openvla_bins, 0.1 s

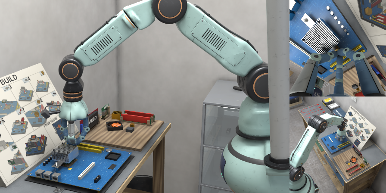R -229 149 1230, -2 94 33, 3 -33 94, 5, tips 0 -9 144, 13 0 145, -4 9 145. Base. Camera 605, 0 -95 -32

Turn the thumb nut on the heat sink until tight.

128 124 127 128 128 128 51 128 127 129 129 129 130 128 129 129 128 128 128
